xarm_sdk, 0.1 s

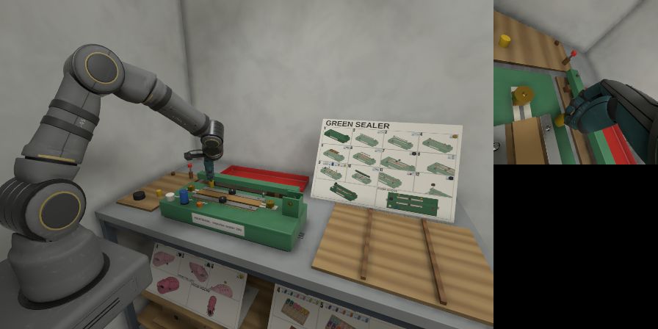R 537 -18 95, 5 3 -100, 79 61 6, 1, tips 13 33 104, 20 47 104, 5 46 104. Base. Camera -125 -499 437, 84 43 -34, 44 -90 -3
arm.set_servo_cartesian([537.3, -18.3, 95.4, 176.8, 0.4, 127.8])
arm.set_gripper_position(7)
arm.move_thumb(12.9, 33.1, 103.7)
arm.move_index(19.8, 46.5, 104.4)
arm.move_middle(5.3, 46.3, 104.2)
base.move(0.0, 0.0, 0.0)

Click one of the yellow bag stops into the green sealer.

arm.set_servo_cartesian([537.2, -18.0, 83.7, 177.0, 0.2, 127.8])
arm.set_gripper_position(31)
arm.move_thumb(12.9, 32.1, 104.7)
arm.move_index(19.8, 48.5, 105.4)
arm.move_middle(5.3, 47.2, 105.9)
base.move(-0.1, 0.2, 0.0)
